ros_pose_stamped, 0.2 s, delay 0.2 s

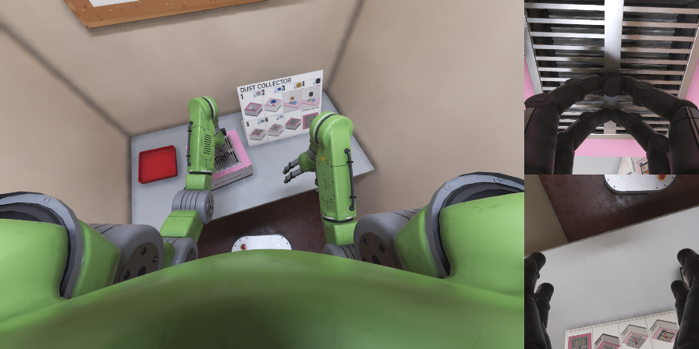R 347 -175 1032, 0 0 -100, 0 100 0, 126, tips 18 -74 147, 18 74 147, -18 74 147, -18 -74 147. L 525 167 934, 0 0 -100, 93 37 0, 15, tips 18 15 146, 18 -16 146, -18 -6 145, -18 5 145. Base. Camera 93 -3 1615, 41 -2 -91, -5 -100 0
right_pose: {position: {x: 0.3474, y: -0.1750, z: 1.0322}, orientation: {x: 0.000, y: -1.000, z: 0.000, w: 0.001}}
right_gripper: {position: 0.1261}
right_thumb: {thumb_x: 0.0184, thumb_y: -0.0738, thumb_z: 0.1467}
right_index: {index_x: 0.0184, index_y: 0.0737, index_z: 0.1467}
right_middle: {middle_x: -0.0184, middle_y: 0.0737, middle_z: 0.1467}
right_ring: {ring_x: -0.0184, ring_y: -0.0737, ring_z: 0.1467}
left_pose: {position: {x: 0.5253, y: 0.1666, z: 0.9345}, orientation: {x: 0.563, y: 0.827, z: -0.001, w: 0.001}}
left_gripper: {position: 0.0148}
left_thumb: {thumb_x: 0.0185, thumb_y: 0.0150, thumb_z: 0.1459}
left_index: {index_x: 0.0184, index_y: -0.0158, index_z: 0.1460}
left_middle: {middle_x: -0.0184, middle_y: -0.0060, middle_z: 0.1453}
left_ring: {ring_x: -0.0184, ring_y: 0.0051, ring_z: 0.1450}
base: {forward: 0.0000, left: 0.0000, turn_left: 0.000}

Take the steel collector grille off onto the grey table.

right_pose: {position: {x: 0.3470, y: -0.1752, z: 1.0323}, orientation: {x: 0.000, y: -1.000, z: 0.000, w: 0.001}}
left_pose: {position: {x: 0.5258, y: 0.1367, z: 0.9697}, orientation: {x: 0.566, y: 0.824, z: -0.001, w: 0.001}}
left_gripper: {position: 0.0002}
left_thumb: {thumb_x: 0.0185, thumb_y: 0.0039, thumb_z: 0.1419}
left_index: {index_x: 0.0184, index_y: 0.0003, index_z: 0.1399}
left_middle: {middle_x: -0.0184, middle_y: 0.0092, middle_z: 0.1383}
left_ring: {ring_x: -0.0184, ring_y: -0.0089, ring_z: 0.1380}
base: {forward: 0.0001, left: 0.0000, turn_left: 0.000}
